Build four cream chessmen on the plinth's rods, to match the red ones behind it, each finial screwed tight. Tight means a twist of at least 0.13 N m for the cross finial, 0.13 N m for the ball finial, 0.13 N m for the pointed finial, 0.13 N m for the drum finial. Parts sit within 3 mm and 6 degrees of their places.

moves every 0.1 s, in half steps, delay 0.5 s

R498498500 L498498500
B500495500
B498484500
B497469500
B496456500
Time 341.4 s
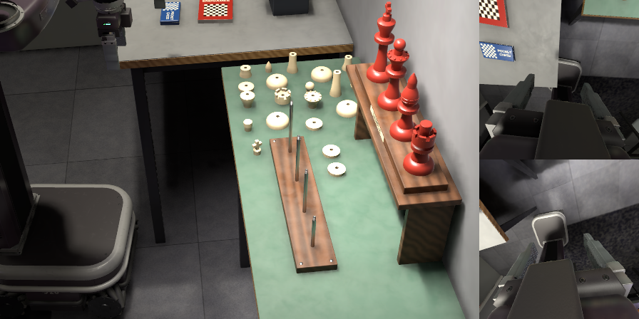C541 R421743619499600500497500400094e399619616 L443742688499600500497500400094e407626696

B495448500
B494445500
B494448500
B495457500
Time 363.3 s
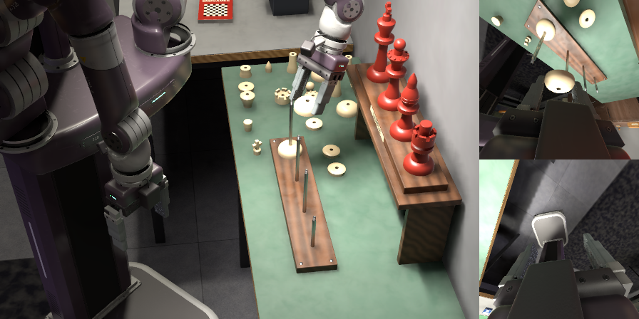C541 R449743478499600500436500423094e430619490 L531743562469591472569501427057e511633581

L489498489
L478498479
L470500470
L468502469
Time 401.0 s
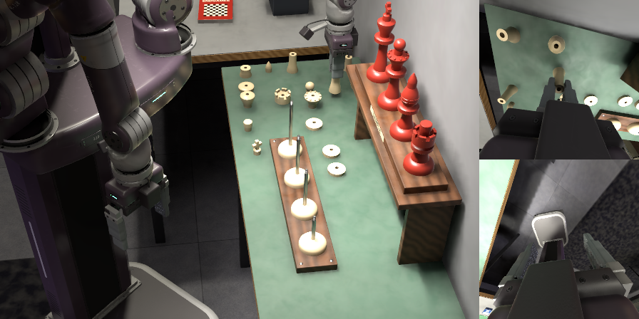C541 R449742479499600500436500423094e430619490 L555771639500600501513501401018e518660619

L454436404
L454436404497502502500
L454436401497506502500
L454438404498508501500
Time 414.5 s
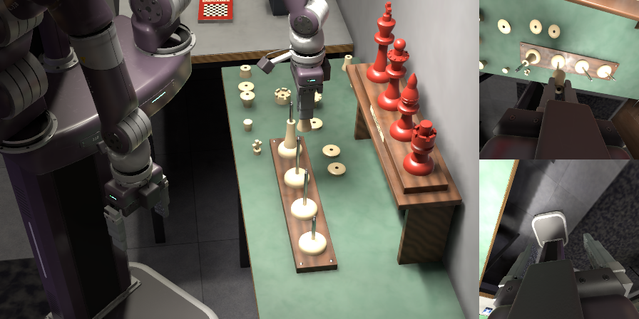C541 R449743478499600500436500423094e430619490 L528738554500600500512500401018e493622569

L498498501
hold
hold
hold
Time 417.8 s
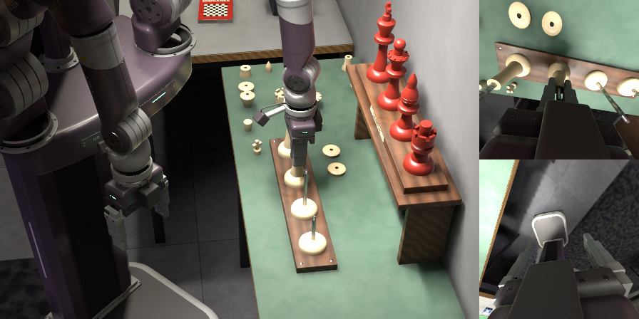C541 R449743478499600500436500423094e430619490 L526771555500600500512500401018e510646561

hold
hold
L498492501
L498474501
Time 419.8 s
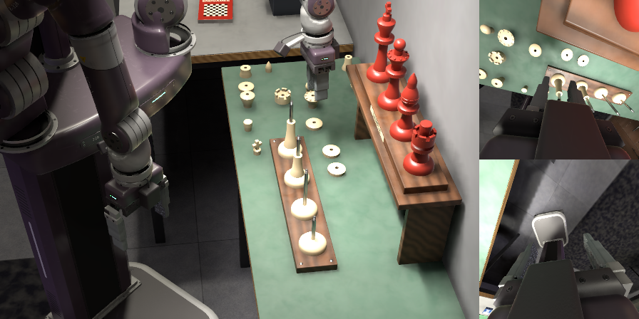C541 R449742478499600500436500423094e430619490 L539749590505600496526495404038e503629587

L539524619505504494500
L540526621505506494500
L539526622507508492503
L537526620508508494500
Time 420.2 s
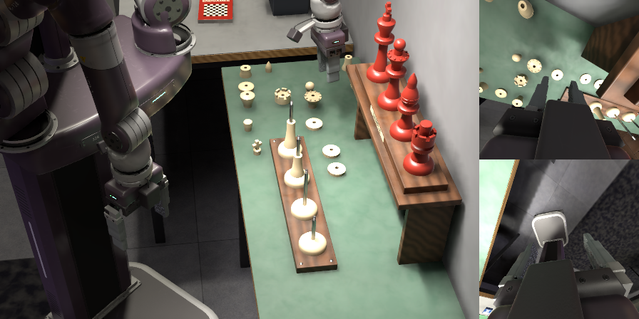C541 R449742478499600500436500423094e430619490 L548755616508600497529495405041e509637603

L538526617508510494500
L536530611506512495500
L533534601506512495500
L522536571506508495500
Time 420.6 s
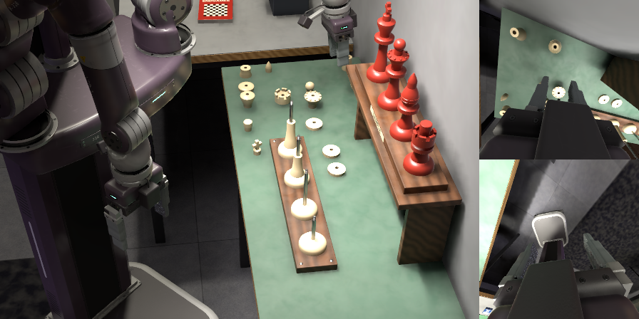C541 R449742478500600500436500423094e430619490 L558761641512599498526495403042e512649617

L509532538505504496500
L502518516
L501506504503502498500
hold
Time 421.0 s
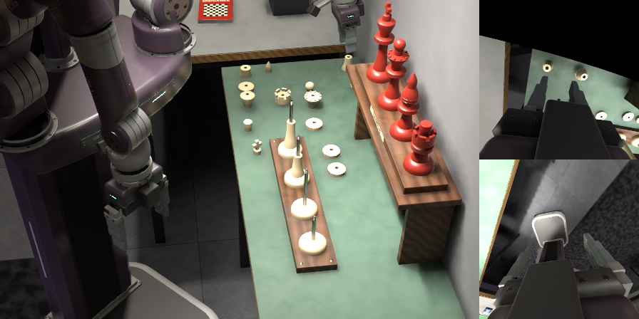C541 R449742478500600500436500423094e430619490 L567768665515599501518498402044e514666630

hold
L496514495
L494530489
L494536489
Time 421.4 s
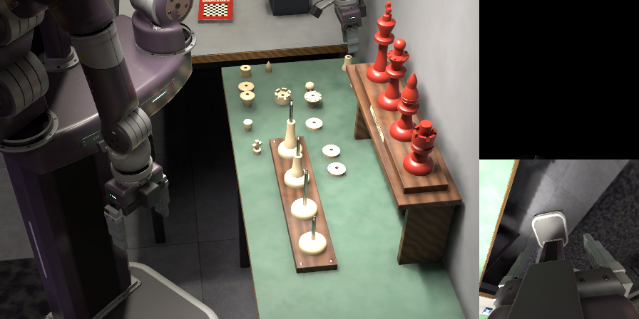C541 R449742478499600500436500423094e430619490 L569774673517599502514499401044e515679634

L497534492
L496526495
L496514498
L497506500
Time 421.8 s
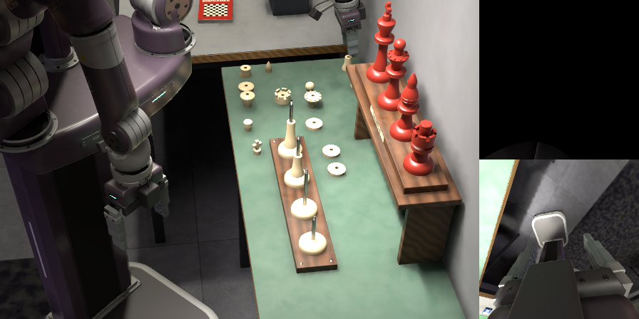C541 R449742478499600500436500423094e430619490 L569776672517599502514500401044e515680634

hold
hold
L498498497500500500469
hold
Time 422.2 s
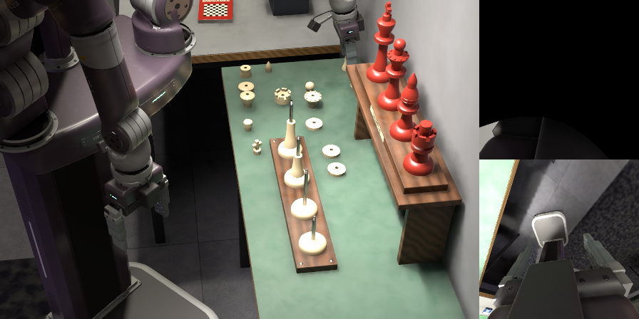C541 R449742478499600500436500423094e430619490 L569783671517599502514500401044e515685634

L497498500
hold
hold
L497498500500500500493
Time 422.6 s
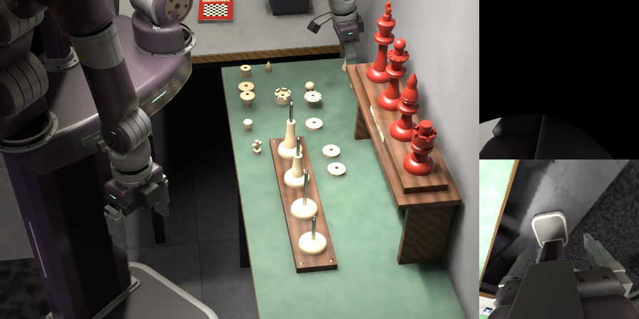C541 R449742478499600500436500423094e430619490 L569784671517599503514500401044e515686634

L499498498500500500504
hold
hold
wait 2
L495474496
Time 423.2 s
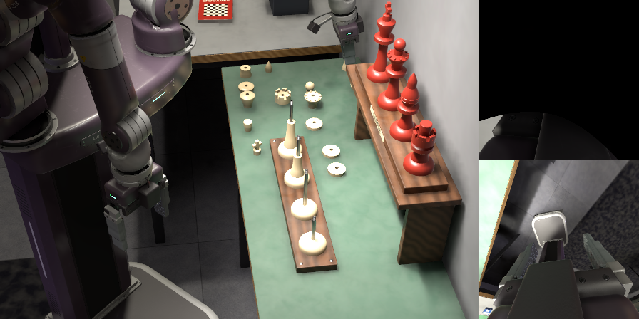C541 R449742478499600500436500423094e430619490 L569784671517599502514500401018e515686634

L493450491
L489428473499496498500
L480422448497492500500
L469434420496488501500
L460454399493486501500
L456470387493486501500
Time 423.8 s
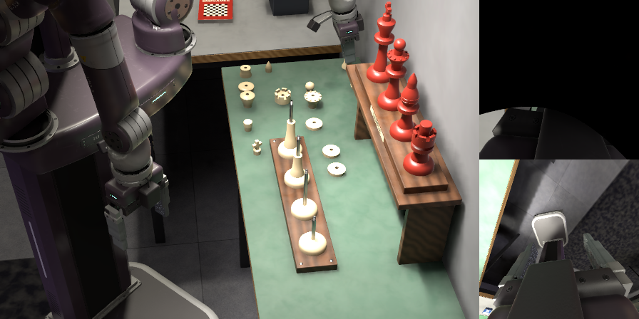C541 R449742479499600500436500423094e430619490 L568779670517598503514500401018e515680633

L455476380491488502500
L453476377491490502500
L453476377491490502500
L451476378494492505500
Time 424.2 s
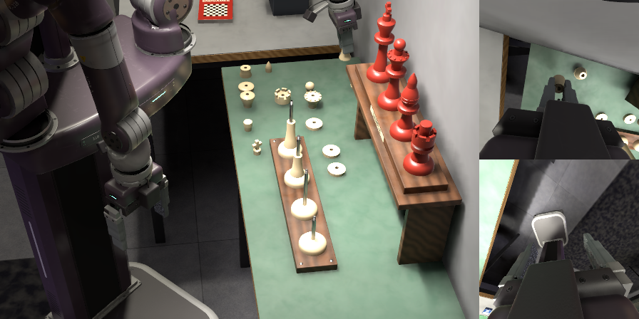C541 R449742478499600500436500423094e430619490 L563767657518598503521499402018e514663628

L451478381496496511500
L454478379495498514500
L457476376495500514500
L463476377498506514500
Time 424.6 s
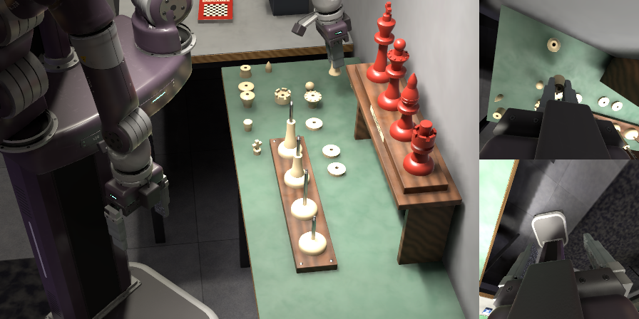C541 R449742478499600500436500423094e430619490 L554762632518598500529495405018e510648616

L469476375501508514500
L475474373501510512500
L480474373502512506500
L483474374504512499500
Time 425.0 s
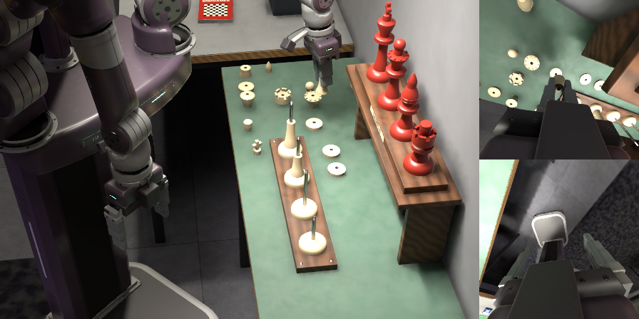C541 R449742478499600500436500423094e430619490 L543757607511599499533495406018e508638601

L485474373504512492500
L486472374501512489500
L487474376499510488500
L490476379499508488500
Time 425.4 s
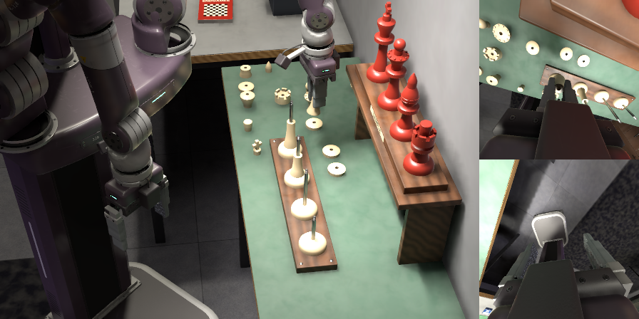C541 R449743478499600500436500423094e430619490 L537752581502600501527500404018e507632584

L489476385499508488500
L491480411497506490500
L493486439495502494500
L495494471
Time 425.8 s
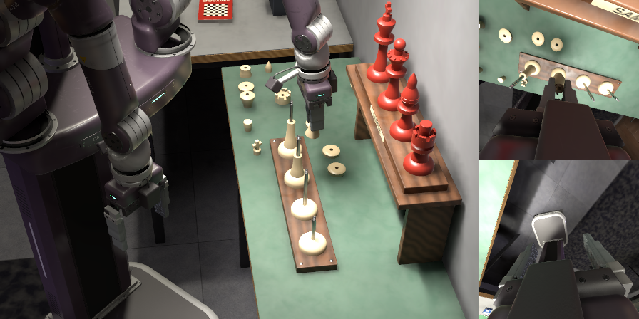C541 R449743478499600500436500423094e430619490 L534746551510599504518503402018e498628563

L498498491
L500498500
hold
hold
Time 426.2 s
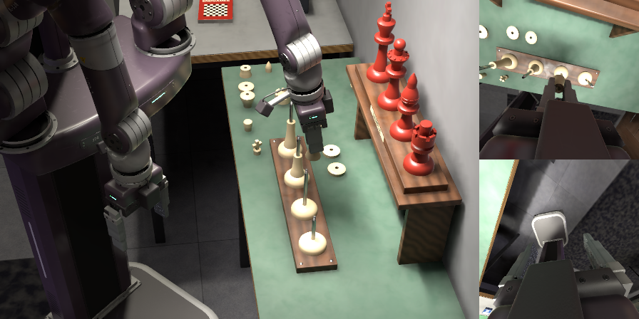C541 R449743478499600500436500423094e430619490 L532743532517598504514501401018e493628555

hold
L488510501
L481520502
L484520502
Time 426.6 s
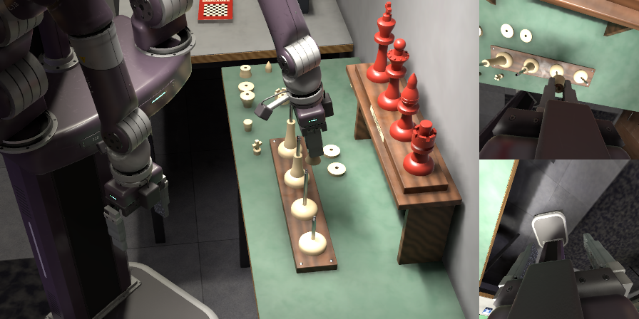C541 R449743478499600500436500423094e430619490 L532742530517599502514500401018e492628554

L490514500
L493510501
hold
hold
hold
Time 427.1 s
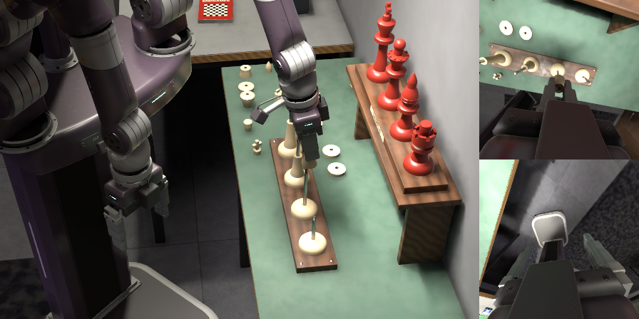C541 R449743478499600500436500423094e430619490 L530745530517598503514500401018e492629553

L500500500
L500502500
L498504501
L498506501
L498506501
L498508501
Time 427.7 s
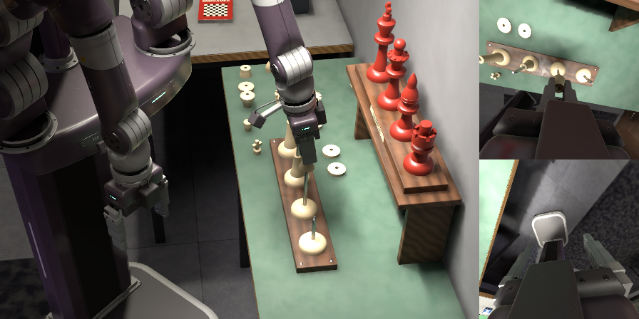C541 R449743478499600500436500423094e430619490 L529747530517598502514500401018e492630552

L498508501
L498510501
L498510501
L498508501
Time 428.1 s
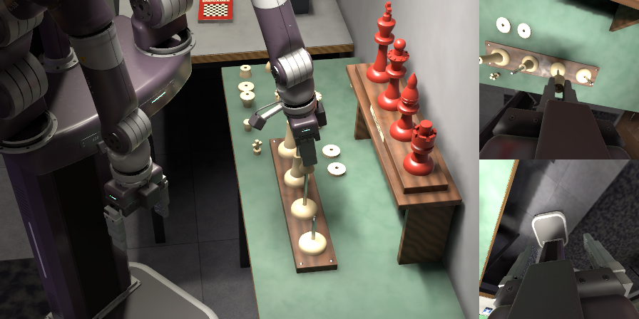C541 R449743478499600500436500423094e430619490 L529748530517599502514500401018e493631552

L498506501
hold
hold
hold
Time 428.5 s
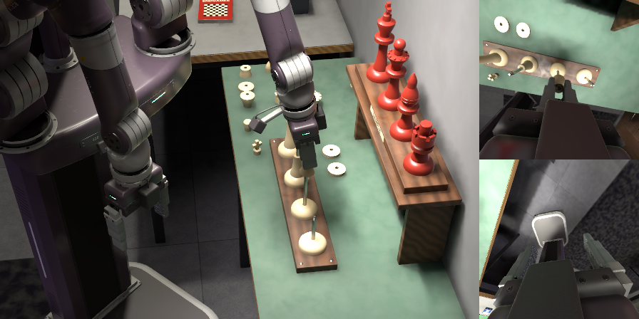C541 R449743478499600500436500423094e430619490 L529751530517599503515500401018e494633551

L500518503
L500540503
L500560503
L500570503
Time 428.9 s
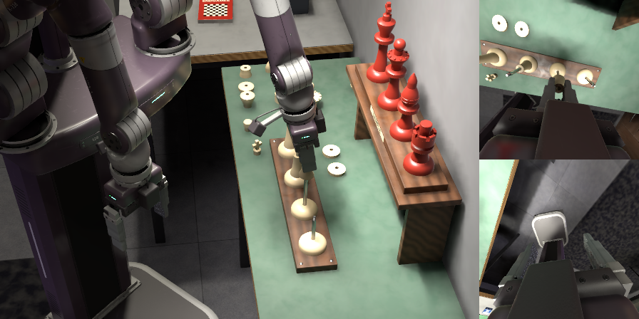C541 R449743478499600500436500423094e430619490 L529752530517599502514500401018e494634551

L500568503
L500558503
L500540503
L500522503
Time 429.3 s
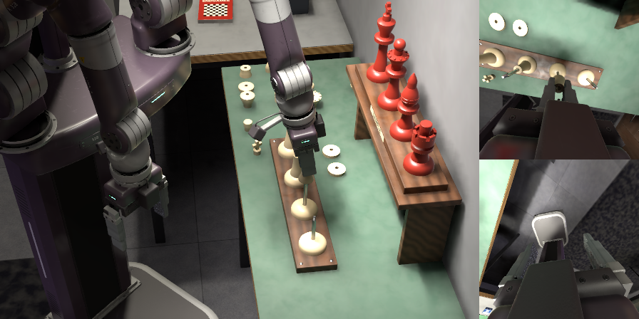C541 R449743478500600500436500423094e430619490 L529758530517599502514500401018e497640548

L500510503
hold
hold
L500500503502500499520
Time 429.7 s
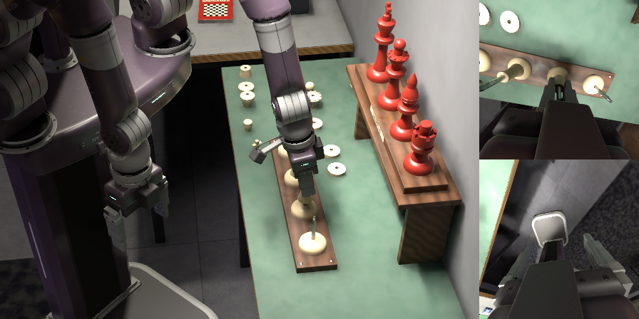C541 R449743478500600500436500423094e430619490 L529771530517599503515500401019e499650546

hold
L498500501500500500500
hold
L498494501
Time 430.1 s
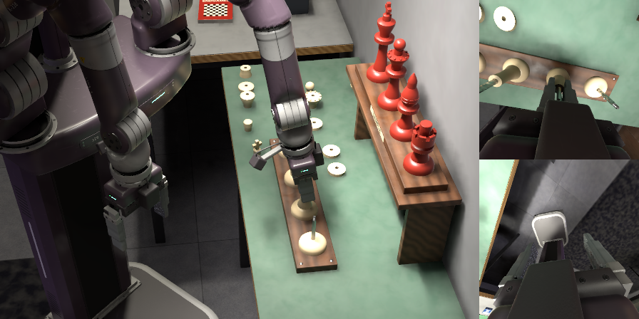C541 R449743478500600500436500423094e430619490 L529774530517599502514500401018e499652546

L498474501
L498450501
L498418501
L495398506
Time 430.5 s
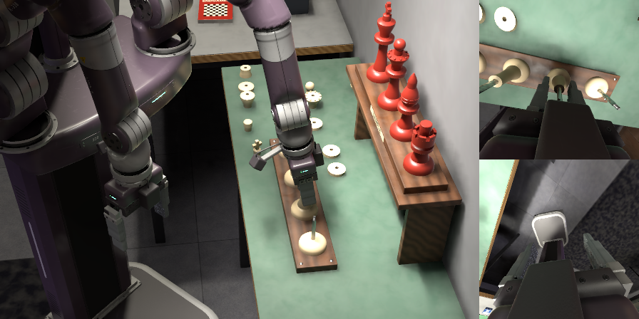C541 R449743478499600500436500423094e430619490 L529774530517598503514500401038e499653546

L487402523502502506500
L479422544505506514500
L468454570506504518500
L458484593507502522500
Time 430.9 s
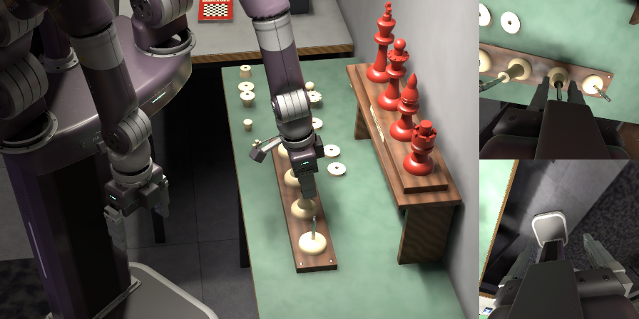C541 R449743478499600500436500423094e430619490 L529766530517598503514500401038e498648547

L452504611506498524500
L448516616502494526500
L447518617500488526500
L445518618498484524503
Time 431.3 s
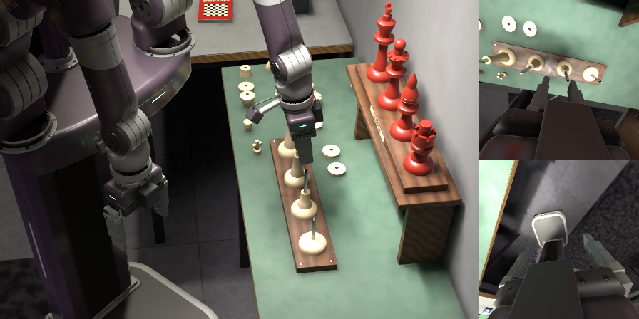C541 R449743478499600500436500423094e430619490 L526747536512599504512502401038e493630554

L447518617497478515500
L450518612496474505500
L458518606498470497500
L463516602499466493504
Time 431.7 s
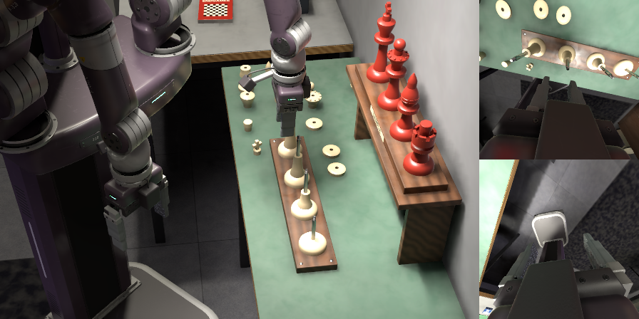C541 R449743478499600500436500423094e430619490 L517749560495600506513506401038e496626564

L469516600503466490500
L476516602504466489500
L482516607505468491500
Re502500499 L487516614507470489505e462520578
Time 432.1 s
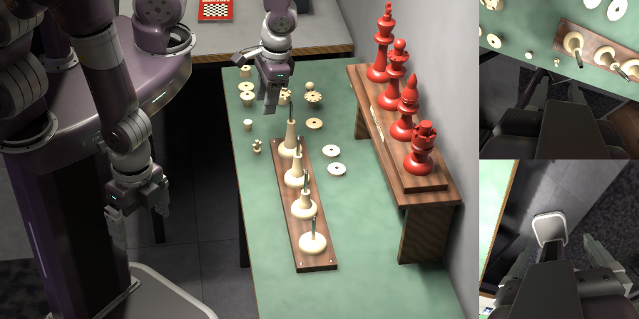C541 R449742478499600500436500423094e430619490 L507753584486599499530503405041e501627582

L487518621508474491500e456522574
L488516625507480492500e459526572
L487516627505486496500
L486518629504492499500
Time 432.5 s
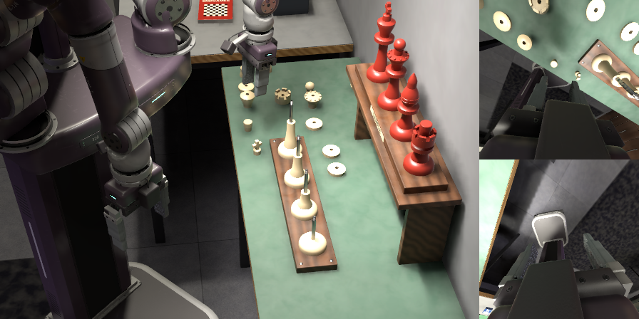C541 R449742478499600500436500423094e430619490 L502757606494600496553500415045e498630602

L484522626
L484526623
L487540604503506500500
L488556580503508500500
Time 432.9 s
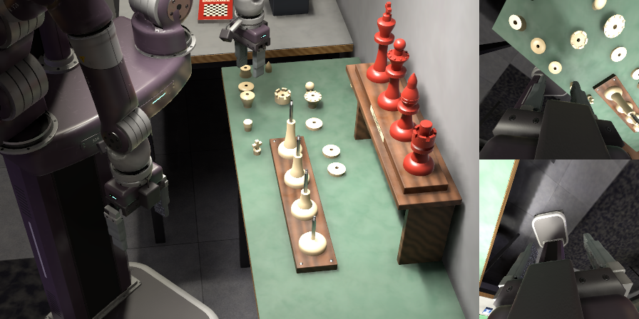C541 R449742478500600500436500423094e430619490 L500762635500600499567499426050e489636623

L492556549503506500500
L496544521
L498524504
hold
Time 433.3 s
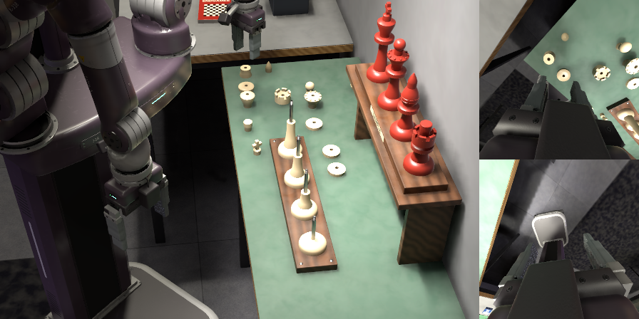C541 R449742479500600500436500423094e430619490 L498767658500600499568499427050e486643635

hold
hold
L499514496
L500530490
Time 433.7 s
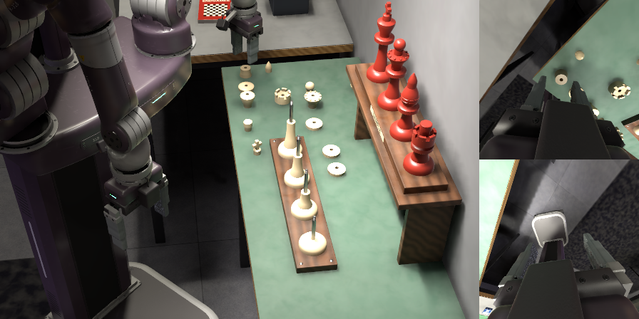C541 R449742479500600500436500423094e430619490 L497778667500600499565499424050e485655644

L500538487
L500536490
L498526494
L498516497
